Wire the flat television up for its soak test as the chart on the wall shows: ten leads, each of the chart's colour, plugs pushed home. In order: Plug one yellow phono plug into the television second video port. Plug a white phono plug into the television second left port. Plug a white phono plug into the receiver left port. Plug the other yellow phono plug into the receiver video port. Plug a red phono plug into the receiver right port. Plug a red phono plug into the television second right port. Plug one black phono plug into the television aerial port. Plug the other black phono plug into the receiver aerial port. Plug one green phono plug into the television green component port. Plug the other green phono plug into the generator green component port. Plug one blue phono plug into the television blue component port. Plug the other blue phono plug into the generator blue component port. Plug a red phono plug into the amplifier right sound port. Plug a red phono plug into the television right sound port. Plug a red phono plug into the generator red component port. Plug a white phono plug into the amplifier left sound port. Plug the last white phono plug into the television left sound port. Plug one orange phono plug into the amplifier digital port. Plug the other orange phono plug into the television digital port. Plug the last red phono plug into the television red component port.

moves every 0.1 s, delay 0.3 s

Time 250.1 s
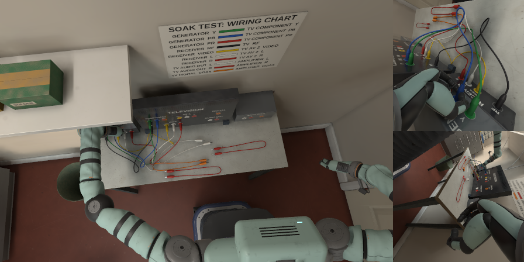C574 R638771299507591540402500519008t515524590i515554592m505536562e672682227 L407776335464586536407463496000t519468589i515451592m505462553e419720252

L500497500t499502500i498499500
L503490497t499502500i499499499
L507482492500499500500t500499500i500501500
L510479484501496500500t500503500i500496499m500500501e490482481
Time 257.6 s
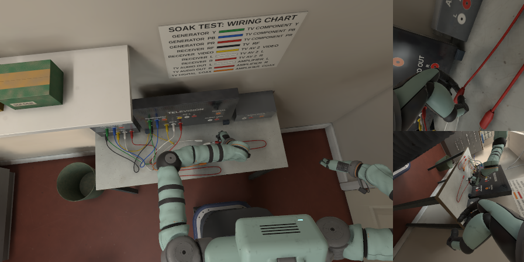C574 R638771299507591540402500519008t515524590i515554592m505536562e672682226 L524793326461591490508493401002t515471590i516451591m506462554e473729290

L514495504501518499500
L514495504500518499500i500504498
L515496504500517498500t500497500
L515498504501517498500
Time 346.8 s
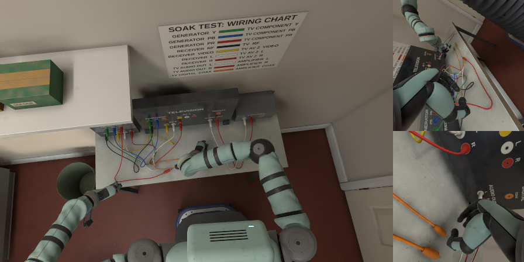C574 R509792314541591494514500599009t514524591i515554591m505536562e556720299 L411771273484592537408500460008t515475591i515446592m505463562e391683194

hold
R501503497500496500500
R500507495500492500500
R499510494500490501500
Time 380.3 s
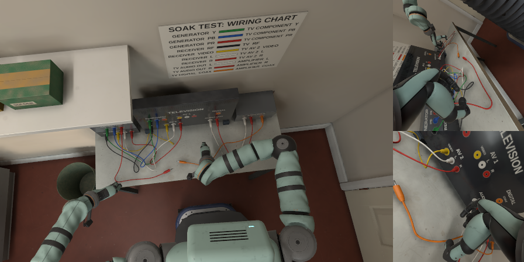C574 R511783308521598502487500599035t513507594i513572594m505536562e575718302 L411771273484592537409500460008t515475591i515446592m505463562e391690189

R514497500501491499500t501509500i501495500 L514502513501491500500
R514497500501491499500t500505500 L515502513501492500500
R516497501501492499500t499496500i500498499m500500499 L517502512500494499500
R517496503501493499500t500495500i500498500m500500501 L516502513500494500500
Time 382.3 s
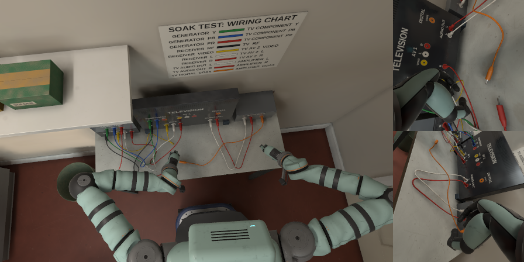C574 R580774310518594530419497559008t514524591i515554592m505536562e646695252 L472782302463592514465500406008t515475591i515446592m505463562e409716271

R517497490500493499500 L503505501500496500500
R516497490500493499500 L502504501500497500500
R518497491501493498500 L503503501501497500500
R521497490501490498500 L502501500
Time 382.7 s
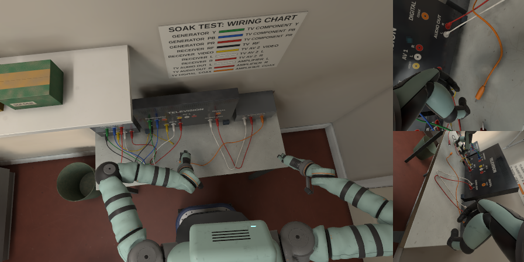C574 R596773301514593534411497545008t514524591i515554592m505537562e648688232 L481788303460591508481500402008t515475591i515446592m505463562e423724279

R522496489501486498500 L501500499
R517495491502486499500
R511497494502489499500
R505498497
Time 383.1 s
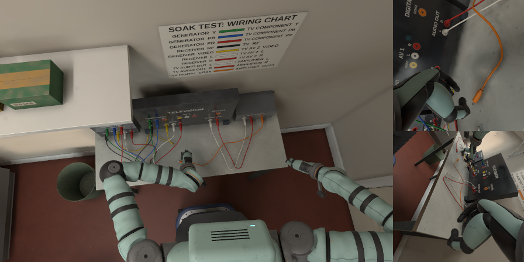C574 R605772298513592536406499535008t514524591i515554592m505537562e647686224 L483790304459591507485501401008t515475591i515446592m505463562e426726280

R501498499500498500500
hold
hold
hold
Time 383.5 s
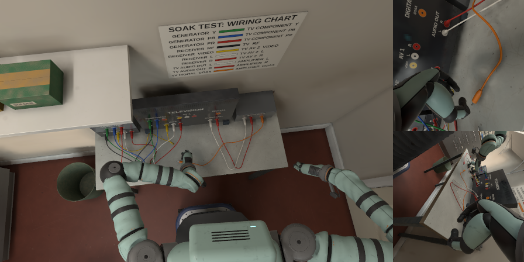C574 R610771295508591540402500519008t514524591i515554592m505537562e648689218 L483790304459591507485501401008t515475591i515446592m505463562e426726280

hold
R498498499 L498499499
R497498499
hold
hold
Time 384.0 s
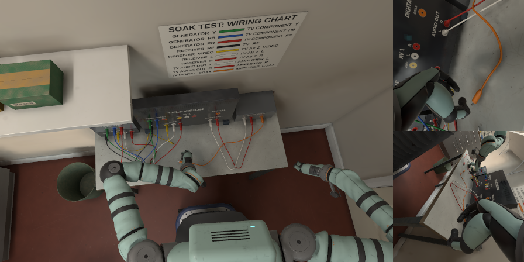C574 R611771295507591540402499519008t514524591i515554592m505537562e648689218 L483790304459591507485501401008t515475591i515446592m505463562e426726280

hold
L499507498499501499500
L499516498
L498519499
L499518499500501500500
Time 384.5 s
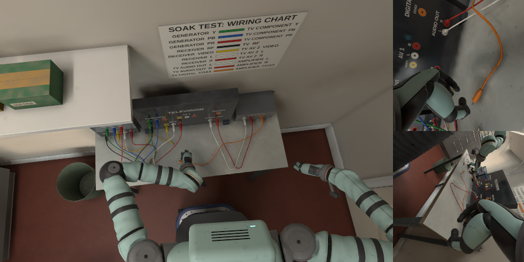C574 R610771295507591540402499519008t514524591i515554592m505537562e648689218 L482790304459591507485501401008t515475591i515446592m505463562e425726280

L499516499
L499513499
L500507498
hold
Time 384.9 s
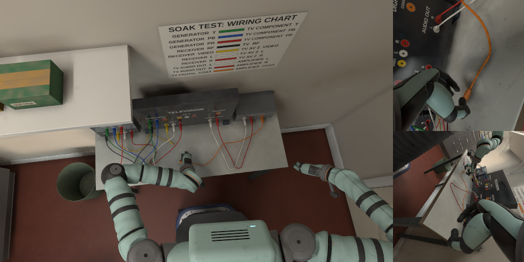C574 R610771295507591540402499519008t514524591i515554592m505537562e648689218 L482798303460591506483499401008t515475591i515446592m505463562e425731279

Lt500495500i500505500
hold
hold
Li500504501
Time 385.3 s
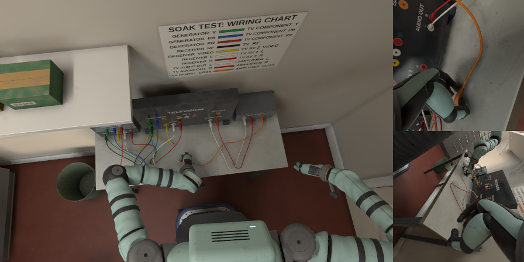C574 R610771295507591540402499519008t514524591i515554592m505537562e648689218 L482802303460591507483500401008t514475590i515446591m505463562e426734278

Lt500502500i500501500
Lt501499498i501504498m500500498
Lt501495497i501506497m500500497
Lt501494497i501507497
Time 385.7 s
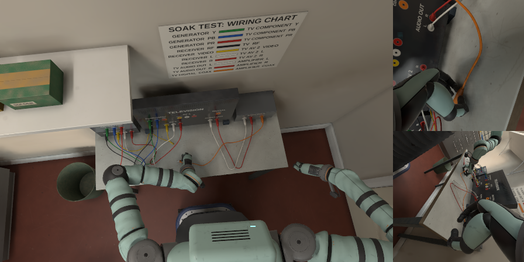C574 R610771295507591540402499519008t514524591i515554592m505537562e648689218 L482802304460591507483500401003t514472590i515449591m505463562e426734278

L499495499t501493497i501507498m500500497
L499487499m500500497e499490503
L499481499t501494498i501506498e499486504
Re500496504 L499481499t501497499i501503499m500500497
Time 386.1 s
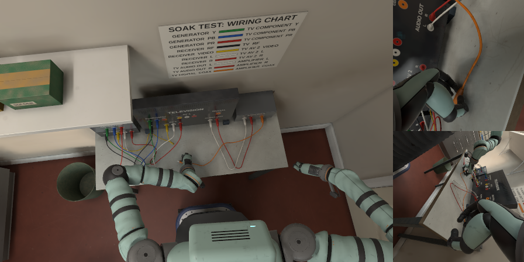C574 R610771295507591540402499519008t514524591i515554592m505537562e648689218 L482802303460592506483500401001t515471589i515451590m505463559e426733278

L499485500t500498499
L499492499m500500498
Lm500499498
L500499499t501496499
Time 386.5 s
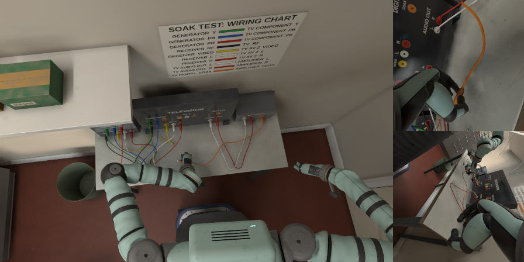C574 R610771295507591540402499519008t514524591i515554592m505537562e648688219 L482795303460592507483500401002t515471590i516451591m505463556e425728279

L500499499
L500493499
L500482499
L503474502500504500500
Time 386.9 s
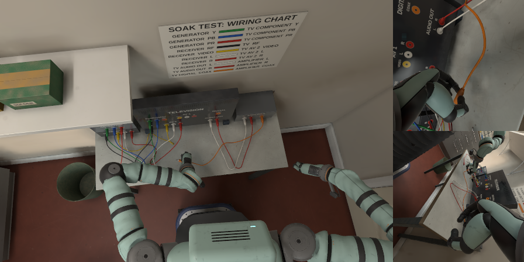C574 R610771295507591540402499519008t514524591i515554592m505537562e648688219 L482794303460591507483500401002t514472590i516451591m505462554e425728279

L508473506500511500500
L512477509500515500500
L514482511500516499500
L516488512500517499500
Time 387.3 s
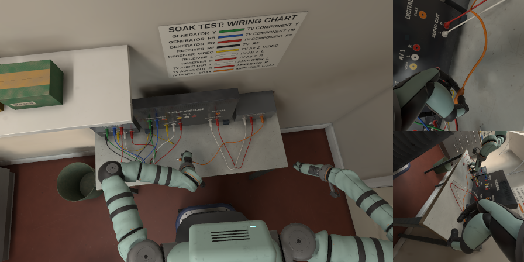C574 R610771295507591540402499519008t514524591i515554592m505537562e648688219 L483788304460591508480500402002t515472590i516451591m505462554e424724280

L518492513500518499500t500496498i500505498
L519494514499518499500t500495498
L520496516499517499500t501494498i501506497m500500499
L521496516500517499500t501493497i501507496
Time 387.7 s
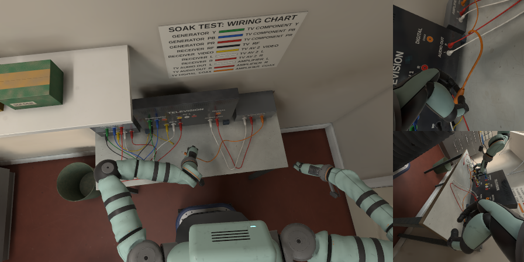C574 R610771295507591540402499519008t514524591i515554592m505537562e648688219 L490780309464592517457499410002t515472590i516451591m505462554e423719280

L521495516500518499500t501492497
L521492516500518499500i502508496
L521489515500517499500e508491505
L521487515500517499500e509488505
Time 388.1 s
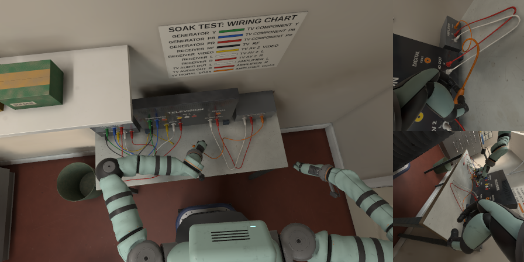C574 R610771295507591540402500519008t514524591i515554592m505537562e648688219 L500778318470592526432498427002t515471590i515452591m506462553e426717282

L520485515500518499500e510488505
L519484515500518498500e510488505
L518485514500517499500e511489505
L518485513499517499500
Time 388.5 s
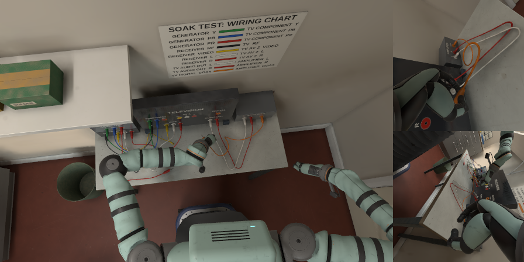C574 R610771295507591540402500519008t514524591i515554592m505537562e648688218 L509774324477592531417498445001t515471590i517452592m506462553e429714284

L517485513499518499500
L514488513500516499500
L511492515501514499500
L506497517501510499500
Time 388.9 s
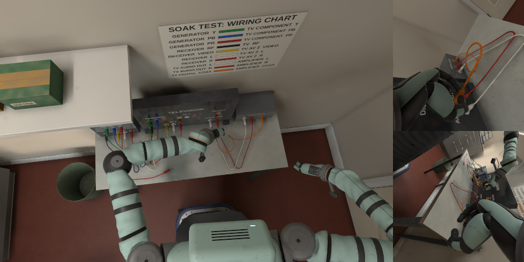C574 R610771295507591540402500519008t514524591i515554592m505537562e647688218 L519768332489593535404499472001t515471590i517452592m506462553e436707286

L500502517
L498502513
hold
Lt502494497i500507496
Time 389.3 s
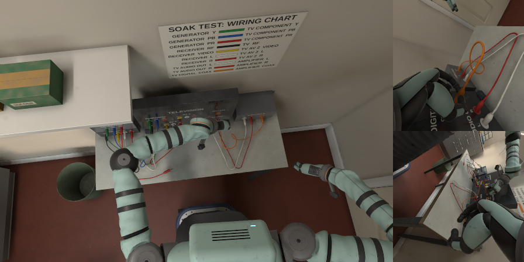C574 R610771295507591540402500519008t514524591i515554592m505537562e647688218 L524765338496593537401500489001t515471590i517452592m506462553e440708287

Lt502496498i499504497
Lt502497499i499503498
Lt501497499m500500501
L498498500
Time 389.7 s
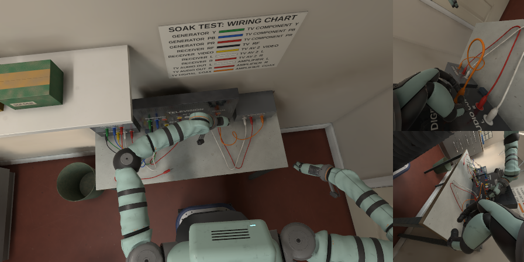C574 R610771295507591540402499519008t514524591i515554592m505537562e647688218 L524766342496593537401500490001t515471590i517452592m506462553e441710288

L498496501
L498495502
L498496503
L498498504
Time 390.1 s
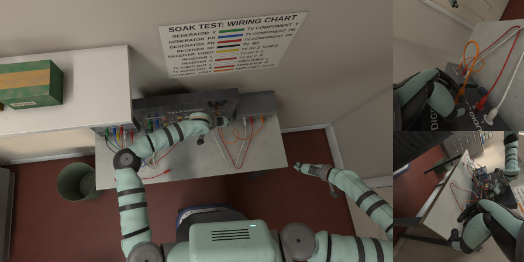C574 R610771295507591540402499519008t514524591i515554592m505537562e647688218 L524766342496593537401500490002t516472591i516452591m505462553e441710288

L499499504
L499498503
Lt499496498i500504498
hold
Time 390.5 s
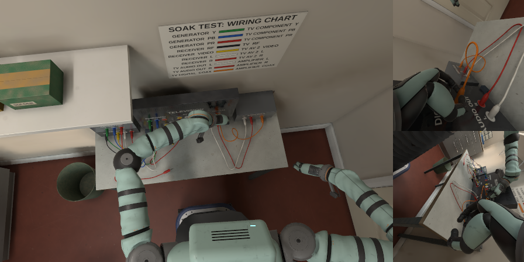C574 R610771295507591540402499519008t514524591i515554592m505537562e647688218 L523765344496593537401500490002t516472591i516452591m505462554e441710288

L499499500
Lt499495498i501505498m500500499
Lt499494497i501506497
L499499498t499493497
